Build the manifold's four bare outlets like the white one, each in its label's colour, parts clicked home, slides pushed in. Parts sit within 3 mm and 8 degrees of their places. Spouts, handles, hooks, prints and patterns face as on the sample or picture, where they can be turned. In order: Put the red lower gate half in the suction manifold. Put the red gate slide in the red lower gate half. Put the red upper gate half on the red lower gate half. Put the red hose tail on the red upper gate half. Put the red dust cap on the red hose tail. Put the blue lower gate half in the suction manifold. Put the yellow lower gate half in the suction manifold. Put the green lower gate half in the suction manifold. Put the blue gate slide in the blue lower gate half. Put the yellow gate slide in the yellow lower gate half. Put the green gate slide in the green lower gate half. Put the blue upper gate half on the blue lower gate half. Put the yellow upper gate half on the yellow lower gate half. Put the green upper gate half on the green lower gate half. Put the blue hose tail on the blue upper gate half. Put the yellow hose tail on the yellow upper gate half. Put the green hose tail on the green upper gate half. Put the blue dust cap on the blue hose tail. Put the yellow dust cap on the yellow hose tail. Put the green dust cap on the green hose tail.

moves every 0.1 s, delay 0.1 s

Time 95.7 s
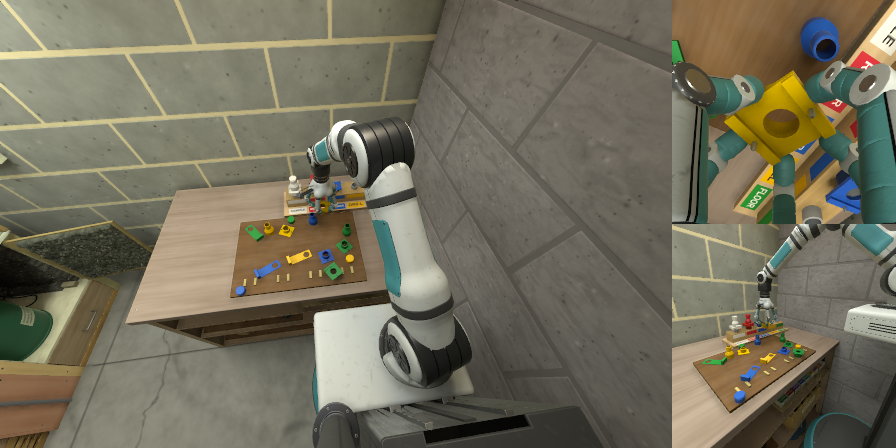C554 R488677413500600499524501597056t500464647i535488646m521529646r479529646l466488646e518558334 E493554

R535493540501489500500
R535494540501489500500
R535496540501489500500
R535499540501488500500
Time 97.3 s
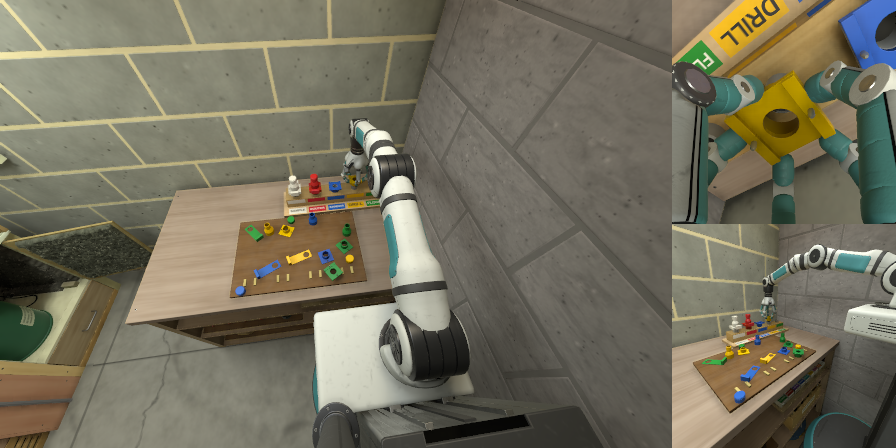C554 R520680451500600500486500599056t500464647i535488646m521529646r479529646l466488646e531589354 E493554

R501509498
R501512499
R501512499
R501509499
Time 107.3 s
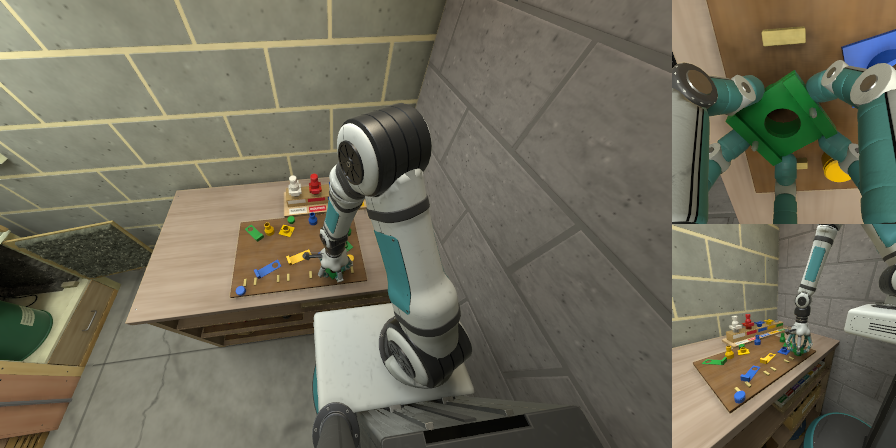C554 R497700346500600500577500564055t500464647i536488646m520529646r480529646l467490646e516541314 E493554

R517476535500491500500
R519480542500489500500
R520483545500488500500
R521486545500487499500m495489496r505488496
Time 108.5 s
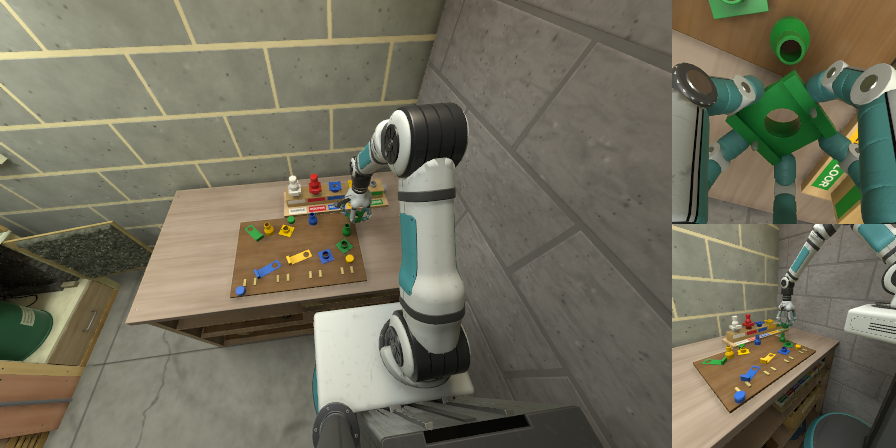C554 R522681404500600500533501594055t500464647i536489646m520529646r480529646l467490646e533551331 E493554

R521494546501488500500
R521494546501487500500
R522495547501487500500
R522496547500488499500
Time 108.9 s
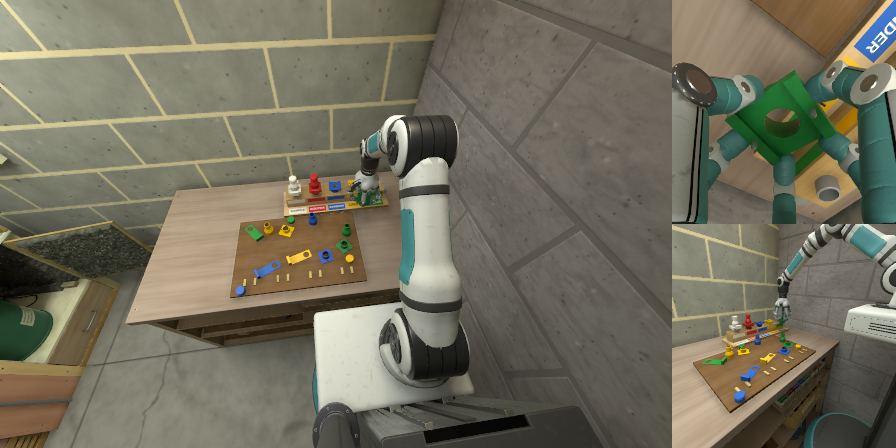C554 R531679425499600500514500599055t500464647i535488646m520529646r480529646l467489646e537562341 E493554

R521497546500488499500
R521498545501488500500
R519499541501489500500m496489497r504488496
R516501535501491500500
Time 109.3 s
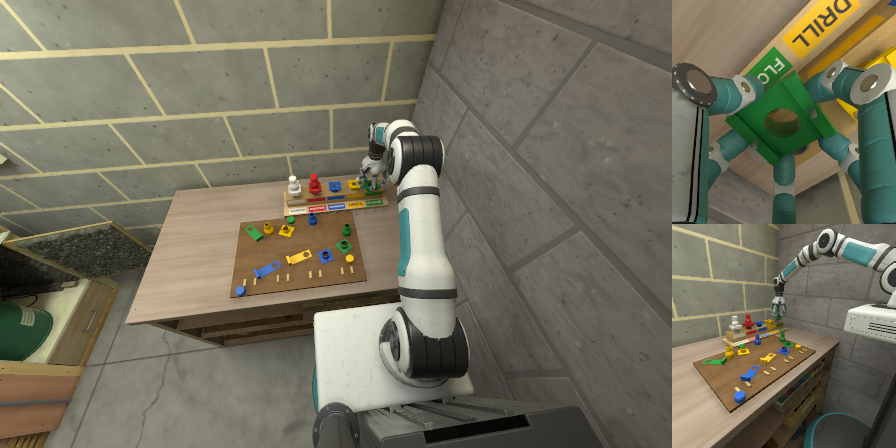C554 R540678445500600499495501600055t500464647i535488646m520529646r480529646l467489646e541582351 E493554

R510503524501493500500
R506504513501496500500
hold
R501499500
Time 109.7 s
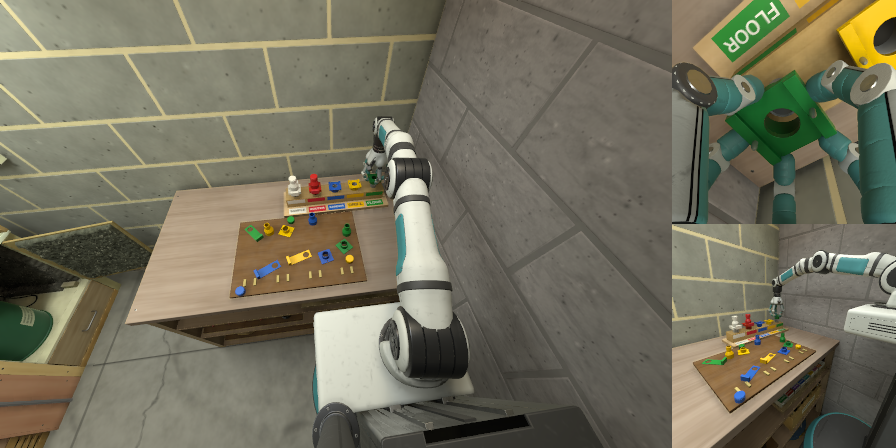C554 R544680454500600499486501599055t500464647i535488646m521529646r479529646l467489646e542594355 E493554

R500498499501500500500
hold
Rt500512495i486502495m497490496l515503494
R501500499
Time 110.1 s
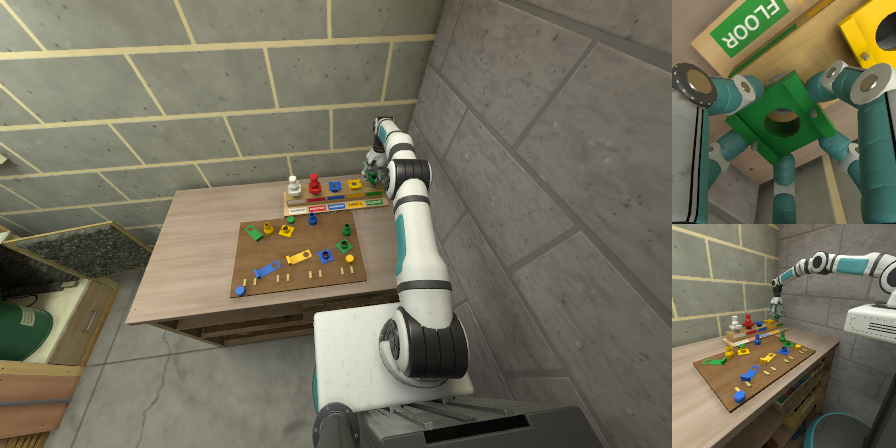C554 R544680454500600500486500599055t500464647i535488646m521529646r480529646l467489646e542594355 E493554

R501501499
R501504499499499500500
R501509498
R501512498
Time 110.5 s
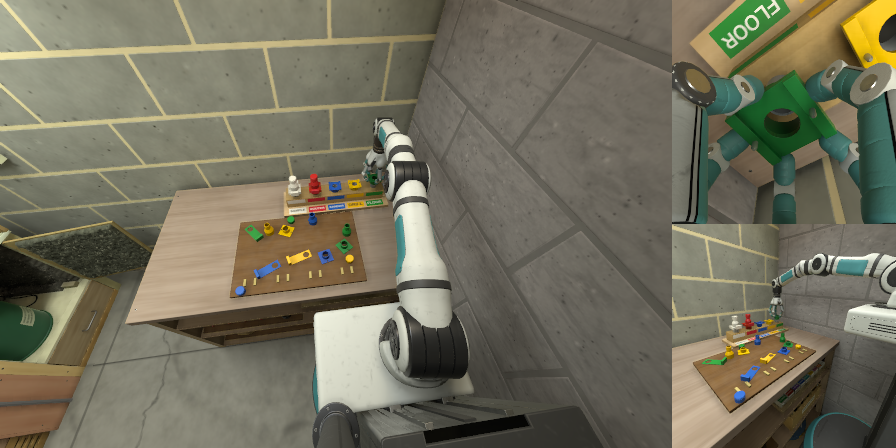C554 R544683455500600499485501599055t500464647i535488646m521529646r480529646l467489646e542597356 E493554

R501511499
R501510499
R500505498
Rm497490497r503488496l515502494
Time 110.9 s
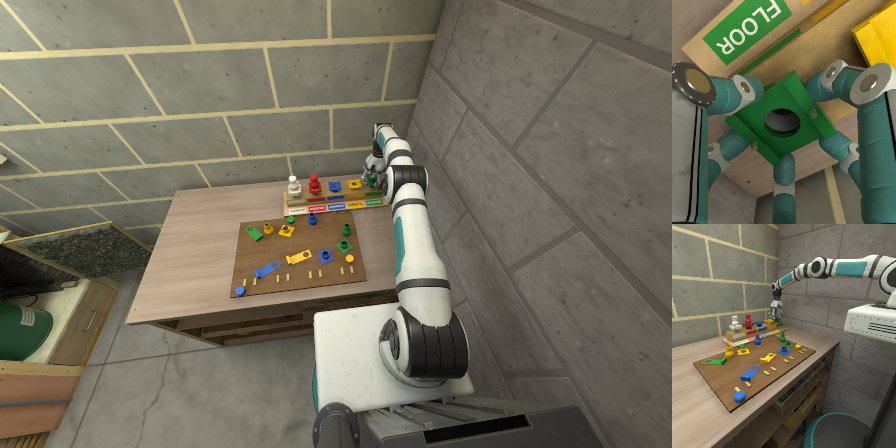C554 R544687454500600499485501599055t500464647i535488646m521529646r480529646l467489646e542599356 E493554

hold
R501499499
hold
hold
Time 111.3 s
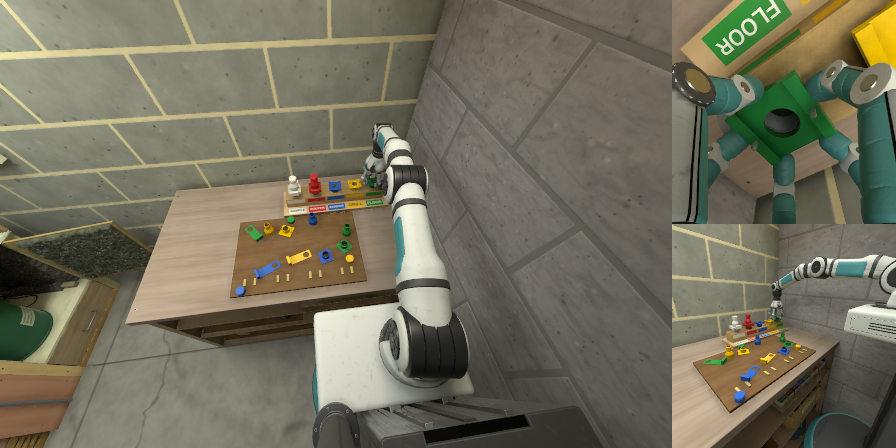C554 R544687455500600499485501599055t500464647i535488646m521529646r479529646l467489646e542599356 E493554

R500500498t500518493i481503493m494486495r506484494l520504492
R500502498t500529485i466508482m484472484r516470483l535509480
R500502499t500540475i453513466m474461469r525459467l548514464
R501503499t500540474i452514465m475461469r525459467l548514463
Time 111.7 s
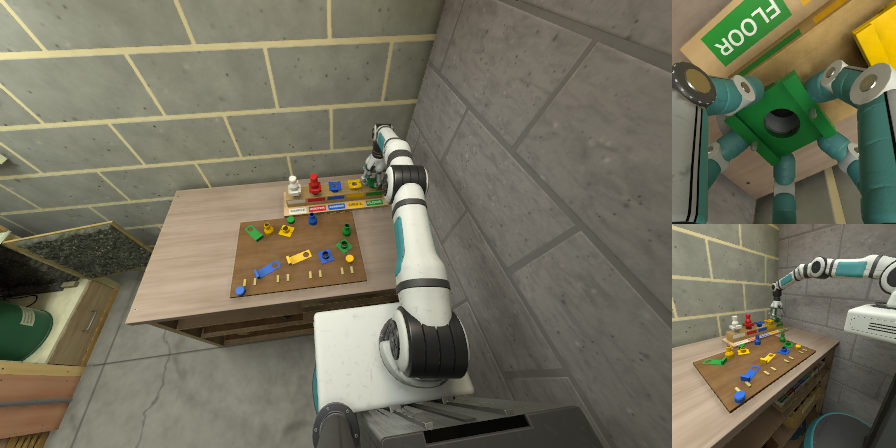C554 R544688455500600499485501599051t500464646i535488646m517527645r482527645l468490646e542600356 E493554

R501505498t500541474m479462471r522460468l548513463
R501508498t500539475i452513465m484462473r519460469
R500512498r518460470
R500515498m485461474
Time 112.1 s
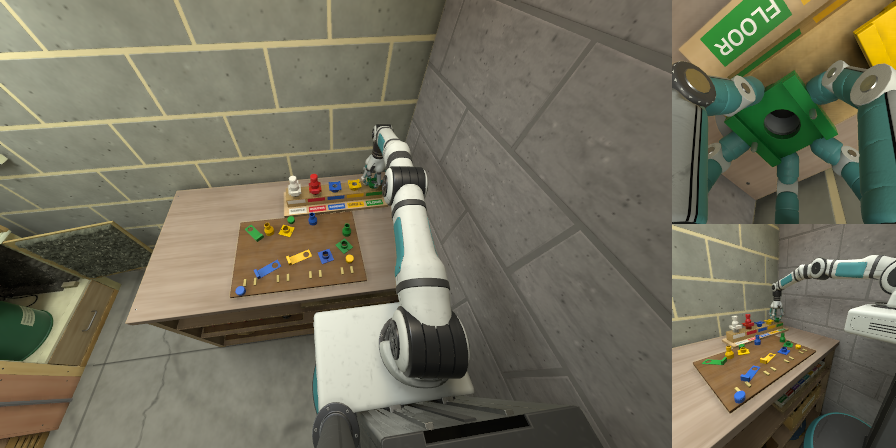C554 R544689455500600499486501599049t500465646i535489645m514527644r484527645l468490645e542601357 E493554

R500516498t500538477i453515466m478462468r524461466l546514465
R501517498
R501517498
R500517499
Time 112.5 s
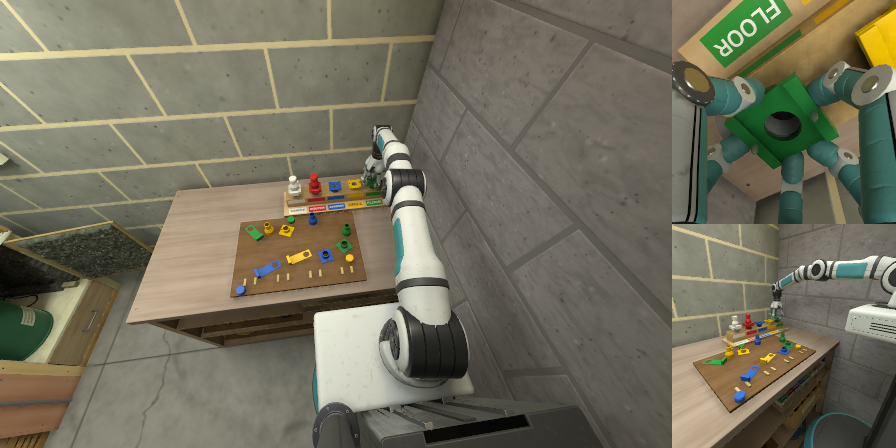C554 R544689456500600499486501599047t500466645i535490645m510528643r490528643l468492645e542603358 E493554

hold
hold
R500511499
R501505499
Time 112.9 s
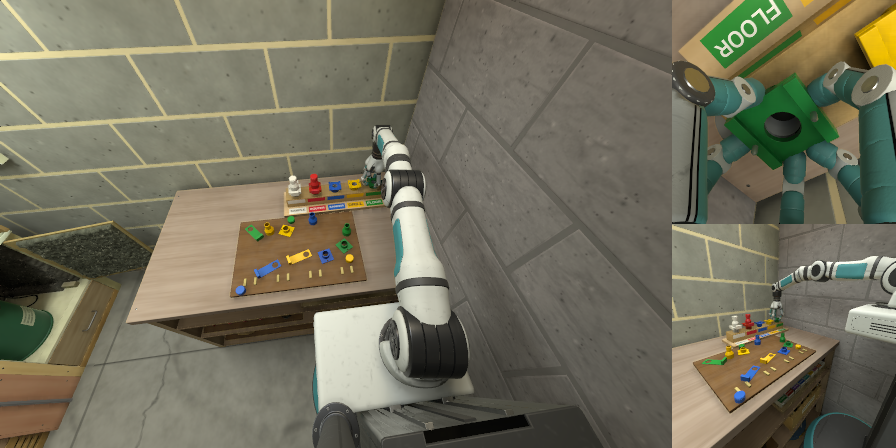C554 R544689456500600498486502599047t500466645i535491645m509528643r490528643l468492645e542603358 E493554

R501501499
R500498499
R500497499
hold
